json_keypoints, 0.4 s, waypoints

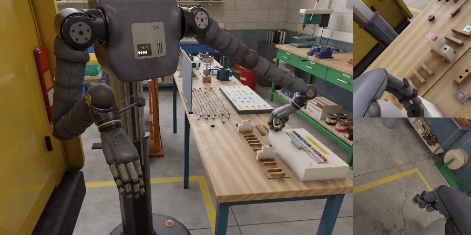R 405 -231 242, 0 0 -100, 100 0 0, 96, tips 15 -12 123, 21 106 124, 4 106 125, -13 107 122, -28 104 102. L 258 619 88, 0 0 -100, 66 75 0, 16, tips 15 -32 124, 24 -63 126, 6 -63 125, -10 -43 56, -22 -42 51. Base. Camera 926 -438 664, -75 51 -41, 56 83 0
{"right": {"points": [404.6, -231.1, 361.8, 346.6, -231.1, 241.8, 462.6, -231.1, 241.7], "thumb": [14.9, -12.1, 123.1], "index": [21.1, 105.7, 124.2], "middle": [4.0, 106.3, 125.3], "ring": [-12.5, 106.7, 121.6], "little": [-28.2, 104.4, 102.2]}, "left": {"points": [257.9, 619.0, 207.5, 269.5, 632.4, 87.5, 245.8, 605.1, 87.6], "thumb": [14.9, -32.0, 123.9], "index": [24.1, -62.8, 125.6], "middle": [5.7, -63.4, 125.3], "ring": [-10.4, -42.9, 55.7], "little": [-22.1, -42.2, 50.9]}, "base": [0.0, 0.0, 0.000]}

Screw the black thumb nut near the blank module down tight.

{"right": {"points": [404.5, -231.6, 361.6, 346.5, -231.6, 241.6, 462.5, -231.6, 241.5], "thumb": [14.9, -12.0, 123.1]}, "left": {"points": [259.1, 618.4, 209.5, 265.7, 626.1, 89.4, 252.0, 610.1, 89.5], "thumb": [14.4, -43.0, 119.9], "index": [23.2, -56.4, 123.6], "middle": [5.7, -58.4, 123.4], "ring": [-10.5, -43.1, 55.2], "little": [-21.6, -41.8, 51.0]}}
